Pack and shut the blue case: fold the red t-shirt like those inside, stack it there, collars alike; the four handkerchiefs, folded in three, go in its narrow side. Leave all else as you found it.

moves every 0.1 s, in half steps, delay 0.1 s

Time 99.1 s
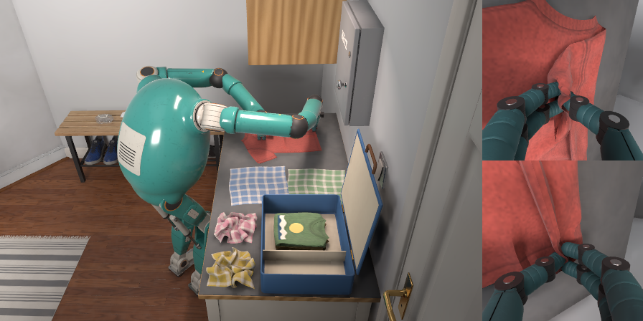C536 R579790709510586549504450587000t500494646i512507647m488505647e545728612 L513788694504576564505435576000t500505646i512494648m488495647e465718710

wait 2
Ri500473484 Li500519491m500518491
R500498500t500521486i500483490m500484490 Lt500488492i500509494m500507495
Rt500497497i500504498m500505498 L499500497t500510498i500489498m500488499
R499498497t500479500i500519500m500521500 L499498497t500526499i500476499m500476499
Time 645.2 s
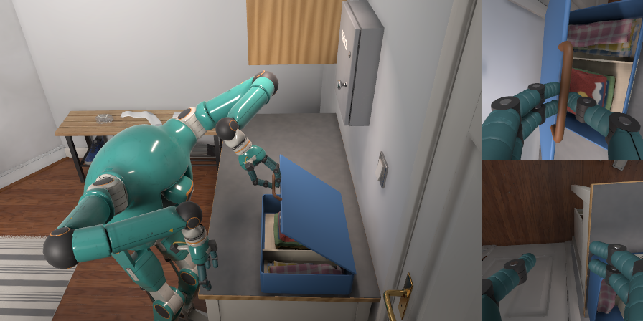C536 R466747448514599499507500600060t500461645i512538646m488538646e388686422 L516721516559578478420560499003t500511644i512491647m488492646e514672597

L485522503
L486520504
L486522504501498498500
L486522504
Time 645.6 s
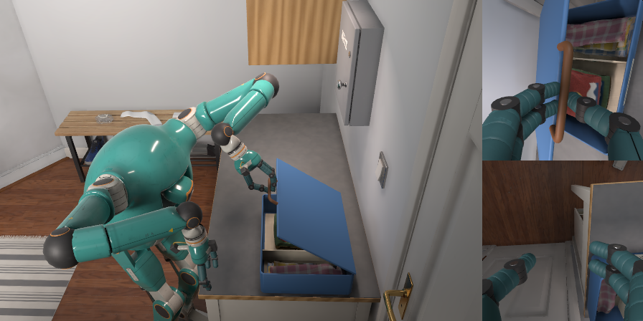C536 R466747448514599499507500600060t500461645i512538646m488538646e388686422 L512726516560577478421561498002t500511644i512491647m488492646e514673595

L487522502500500496500
L487522502e498500487
L487524502e498500487
L487522502499500497500
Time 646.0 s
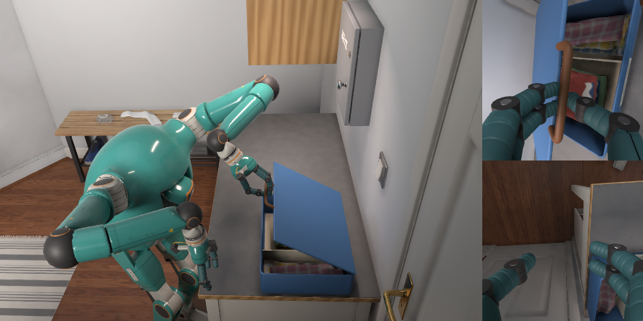C536 R466747449514599499507500600060t500461645i512538646m488538646e388686422 L510731516562575478423563498001t500510644i512491647m488493646e514674592

L487522502i500509496
L487524502501500498500
L487522502501498498500
L487522502499498497500
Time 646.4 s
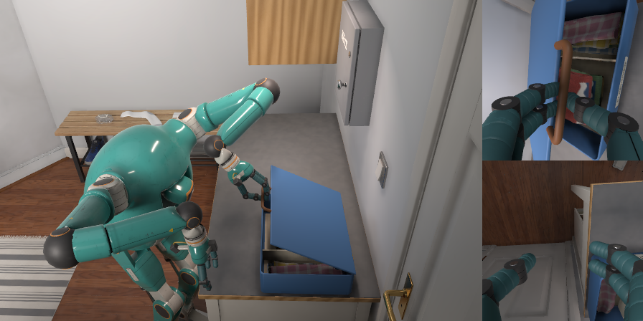C536 R466747449514599499507500600060t500461645i512538646m488538646e388686422 L507736517563574478424565498000t500509643i512492646m488494645e515675588

L487522502499500497500
L487522502499500497500
L487522502499500497500
L488522500500500496500
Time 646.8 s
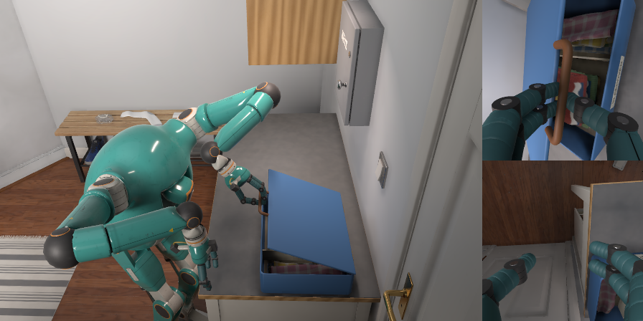C536 R466747449514599499507500600060t500461645i512538646m488538646e388686422 L505741517565573478425566497000t500508643i512492646m488495645e515677584

L488524500t500494498
L490524501
L490524501501500498500i500508497
L490522501499500497500t500494497i500509497
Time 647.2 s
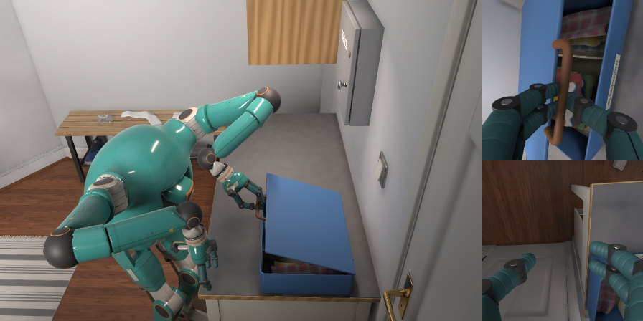C536 R466747449514599499507500600060t500461645i512538646m488538646e388686422 L503746517566572478426567497000t500508643i512493646m488495645e515680580

Lm500505498
L497504501t500493497
hold
hold
L496506500501500498500
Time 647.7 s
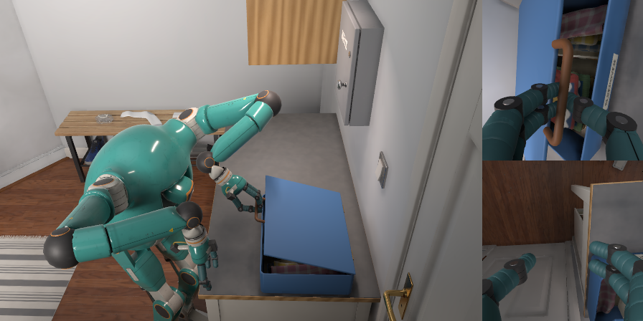C536 R466747449514599499507500600060t500461645i512538646m488538646e388686422 L502749517567571478427568497000t500507643i512494646m488496645e515682578

L493514501
L493518501499500497500
L493516501
L495518502501500498500
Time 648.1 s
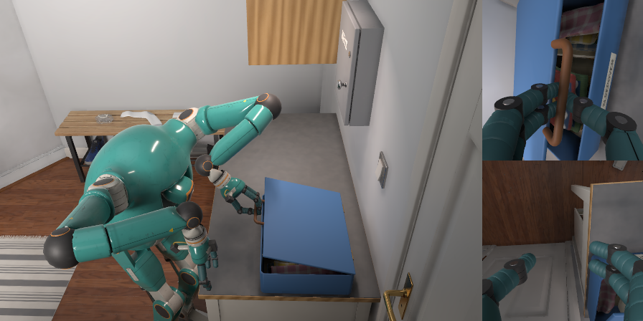C536 R466747449514599499507500600060t500461645i512538646m488538646e388686422 L501752517568570478428569497000t500507643i512494646m488496645e515683576

L496518500501500498500
L496518500t500494498i500509496
L496518500499500497500e495506484
L496518500t500496499i500507497m500504499
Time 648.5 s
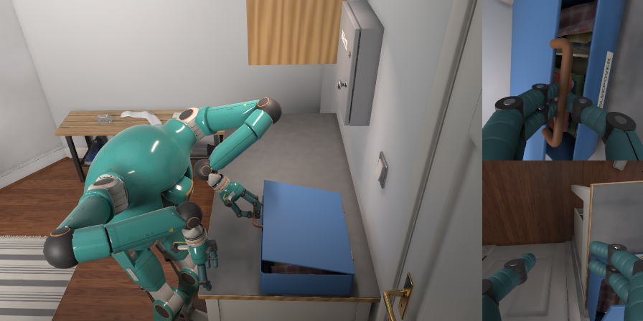C536 R466747449514599499507500600060t500461645i512538646m488538646e388686422 L500756517569569478429570497000t500506643i512495646m488496644e515686573

L494518499499500497500t500497499i500505498m500503499
L496518500t500496498i500506497m500504498e496504486
L496518500t500494497i500507497m500505498e492496486
L496518500501500498500e491494483
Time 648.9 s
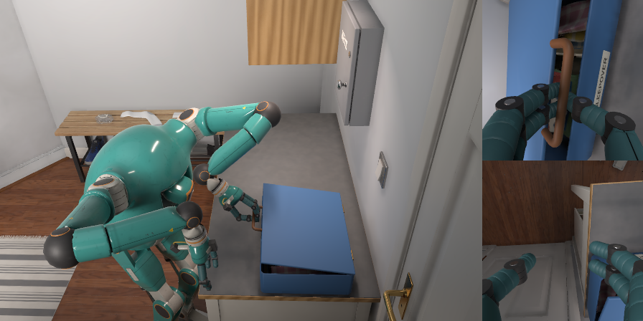C536 R466747449514599499507500600060t500461645i512538646m488538646e388686422 L500760517570568478430571497000t500506644i512496646m488497644e514687569

L497520501t500495498e491498483
L497520501499500497500t500494498i500508497m500505498e494506483
L498514499i500507497
L497518501501500498500t500497499i500504498m500502499
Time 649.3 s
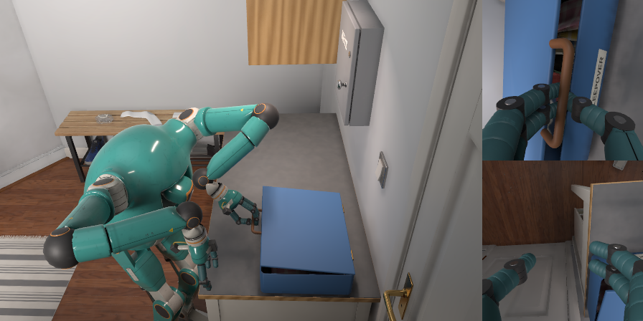C536 R466747449514599499507500600060t500461645i512538646m488538646e388686422 L499764517571567478431572496000t500506644i512496646m488498645e512687566

L498514499i500505498m500503499
L498516499501500498500t500499500i500503499m500501500
L498514499499500497500
L500510500t500499500
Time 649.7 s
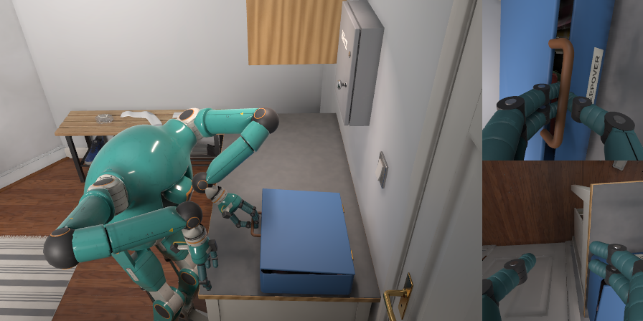C536 R466747449514599499507500600060t500461645i512538646m488538646e388686422 L499768517572566479432573497000t500507644i512496646m488497645e512690563

L500504500
hold
Lt500498499
hold
L498504499
L498508499
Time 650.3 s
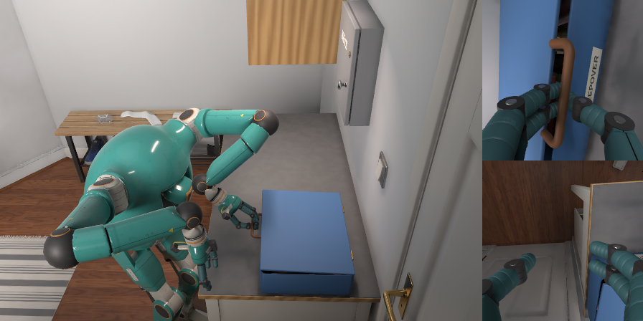C536 R466747449514599499507500600060t500461645i512538646m488538646e388686422 L499769517572565478432574496000t500507644i512497646m488497645e512691562

L500510500
L500510500
L497512501
L497512501
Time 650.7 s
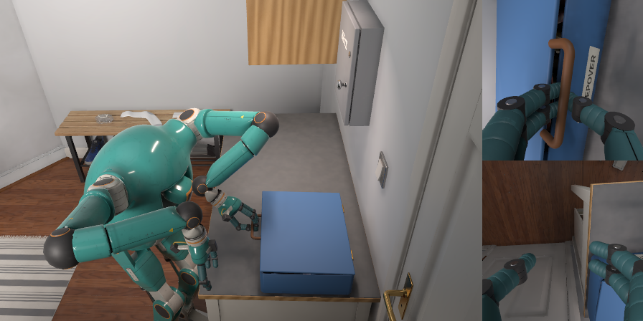C536 R466747449514599499507500600060t500461645i512538646m488538646e388686422 L499771517572565478432574496000t500507644i512497646m488497645e512693562

L500510500
L500508500
L498506499
Lt500497499
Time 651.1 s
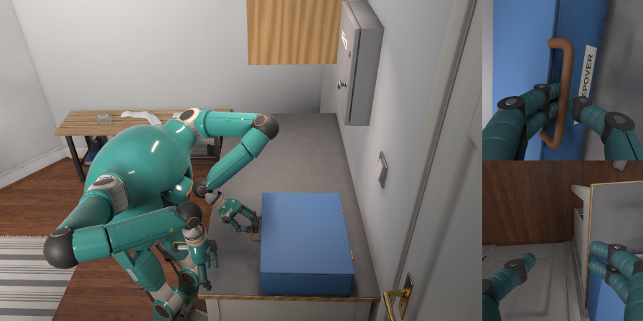C536 R466747449514599499507500600060t500461645i512538646m488538646e388686422 L499773517572565478432574496000t500507644i512497646m488497645e512694561

hold
Lt500496499m500503500
Lt500496498i500504498m500503499
Lt500500499i500500499m500499499
Lt500508500i500492500m500491500
Lt500512502i500487501m500486501
Lt500511502i500487501
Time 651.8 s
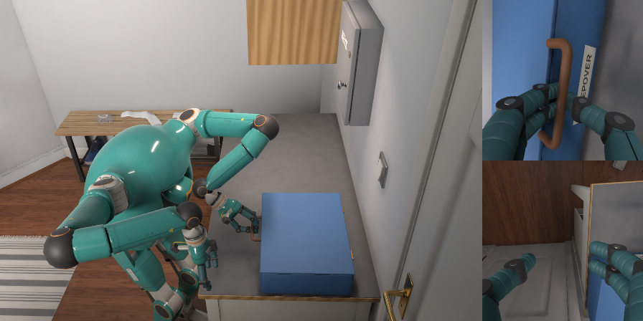C536 R466747449514599499507500600060t500461645i512538646m488538646e388686422 L498774517572566478432574496000t500507644i512495645m488495645e512695561

Li500492501m500492501
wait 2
Lm500498501
L500498500m500497501
hold
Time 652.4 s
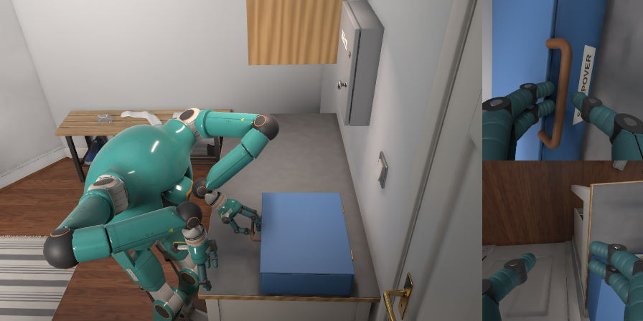C536 R466747449514599499507500600060t500461645i512538646m488538646e388686422 L498773517572566478432574496017t500518646i512483647m488484646e512695560

L497498501e492490493
L497498501m500497501e489482491
L497496501e488480493
L496494500m500500499e490482494
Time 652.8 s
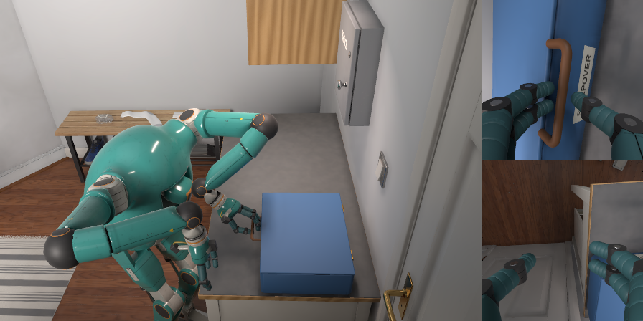C536 R466747449514599499507500600060t500461645i512538646m488538646e388686422 L498773517572566478432574497019t500518646i512483647m488482647e511693559

L493496501m500501500e492488493
L490494501500500500500
L490490501
L488486500
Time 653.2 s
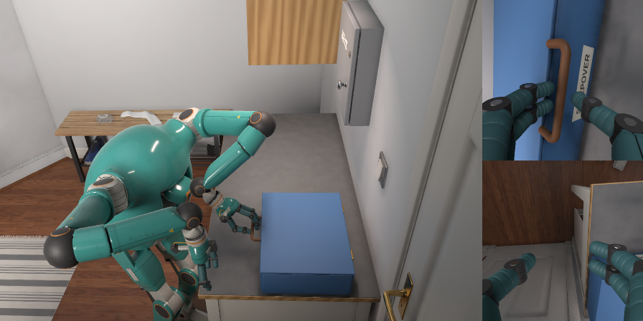C536 R466747449514599499507500600060t500461645i512538646m488538646e388686422 L496772518572566478432574497019t500518646i512483647m488482647e509690558

L484486500e485482490
L483486502e483478489
L488490500e487488490
Re500502500 Le495496497
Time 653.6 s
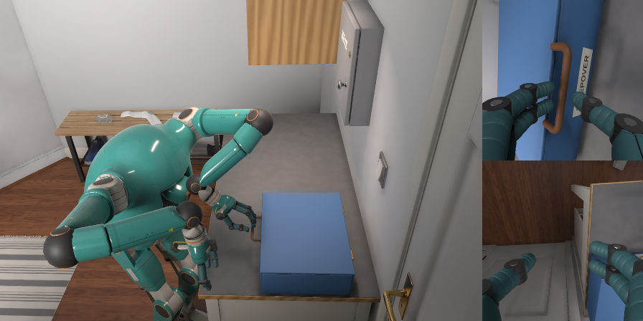C536 R466747449514599499507500600060t500461645i512538646m488538646e388686423 L493769518573565478433574496018t500518646i512483647m488482647e506686556

hold
hold
hold
hold
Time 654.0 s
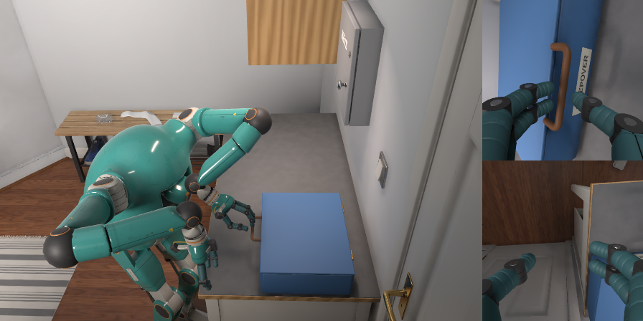C536 R466747449514599499507500600060t500461645i512538646m488538646e388686423 L493768518572565478432574496018t500518646i512483647m488482647e506686556

L487486499t500508500i500492500m500492500
L472474501t500516500i500484500m500484500e480474487
L470472501500500509500t500523500i500477500m500477500e487468502
Re499494502 L477478501501502519500t500519500i500481500m500481500e504472525
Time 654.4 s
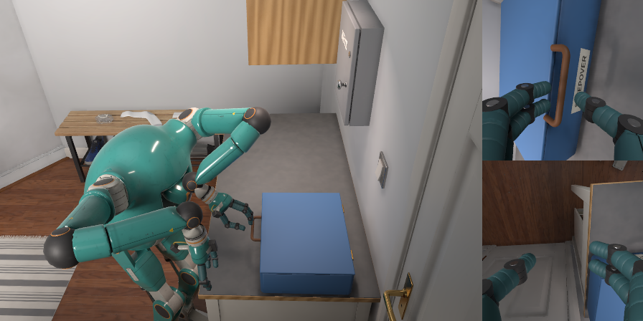C536 R466747449514599499507500600060t500461645i512538646m488538646e388686423 L490766518572565478432574496032t500525646i512476647m488476647e504683555

L482482499503502523500m500488499
L480484498503502524500
L477480496502502529500
L472482496504504534500
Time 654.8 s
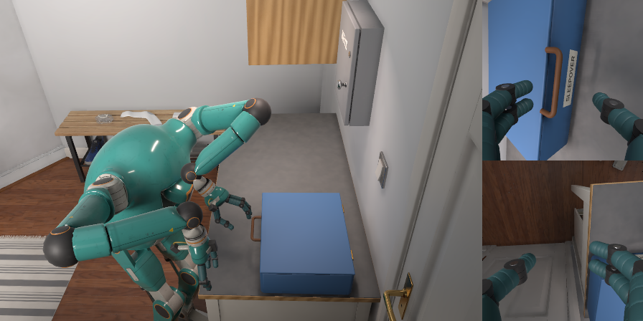C536 R466747449514599499507500600060t500461645i512538646m488538646e388685423 L485761518562576478422563498068t500543646i512458647m488458647e506679561

L471484495503504536500i500499500
L471486495503502536500
L472484493503502536500
L472484493502504533500
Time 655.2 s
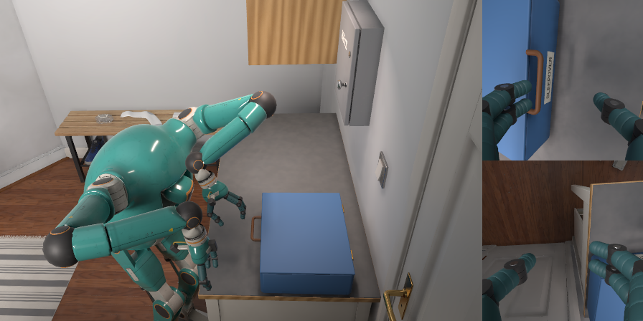C536 R466747449514599499507500600060t500461645i512538646m488538646e388685423 L478758517540589479409541501070t500544646i512457647m488457646e511678571

L482490495500502521500
L494498499
L500502500501500503500
hold
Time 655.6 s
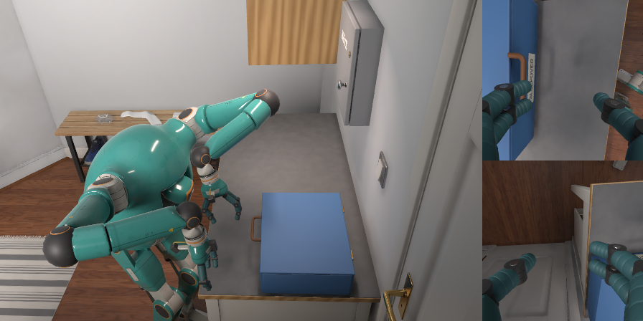C536 R466747449514599499507500600060t500461645i512538646m488538646e388685423 L474756516525595479404526503070t500544646i512457647m488457646e514680576

hold
hold
hold
hold
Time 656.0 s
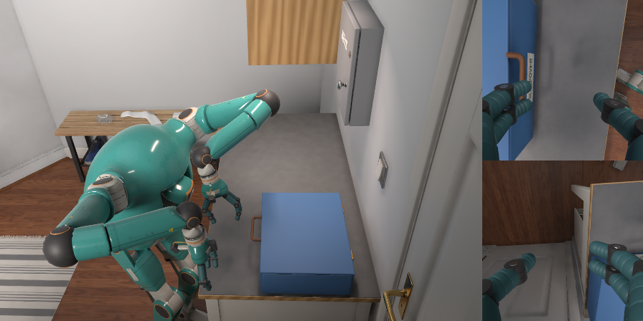C536 R466747449514599499507500600060t500461645i512538646m488538646e388685423 L474756516524595479403525503070t500544646i512457647m488457646e514680576

hold
hold
hold
hold
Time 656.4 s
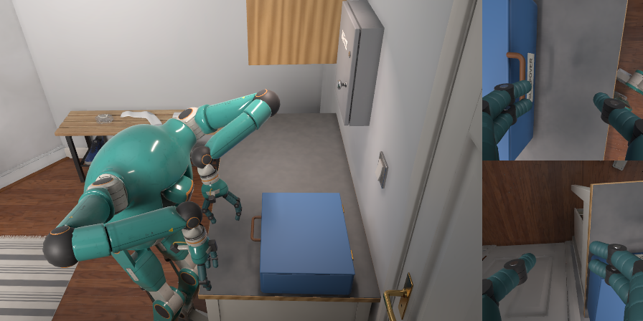C536 R466747449514599499507500600060t500461645i512538646m488538646e388685423 L474756516524595479403525503070t500544646i512457647m488457646e514680576

hold
hold
hold
hold
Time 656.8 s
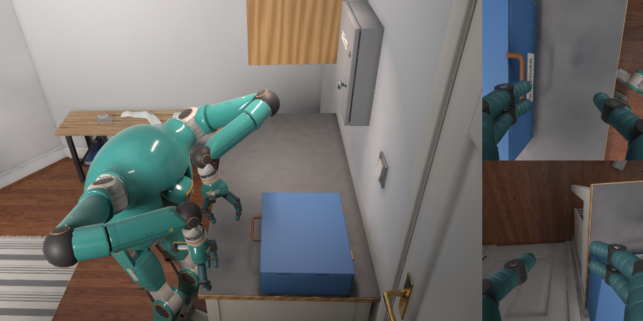C536 R466747449514599499507500600060t500461645i512538646m488538646e388685423 L474756516524595479403525503070t500544646i512457647m488457646e514680576

done
